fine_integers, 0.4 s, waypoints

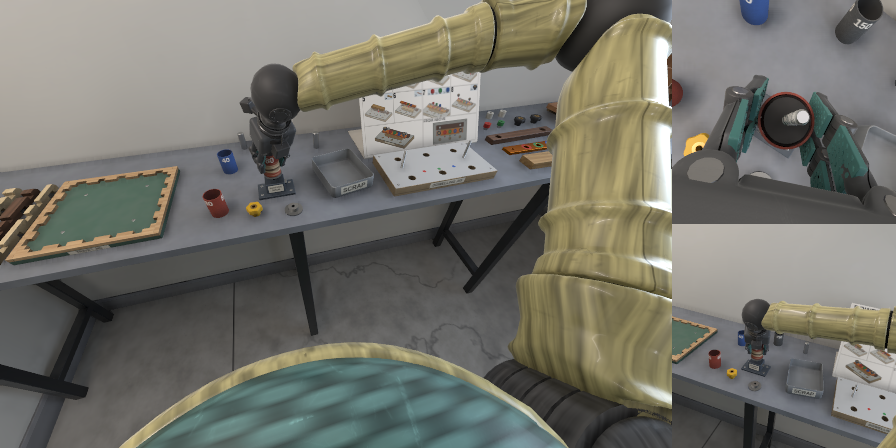R 701 3 102, 53 18 -83, 34 -94 1, 43. Camera 127 -21 454, 65 -17 -74, -26 -97 0
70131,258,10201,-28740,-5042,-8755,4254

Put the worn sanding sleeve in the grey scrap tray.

70172,307,11046,-28742,-5037,-8750,3895
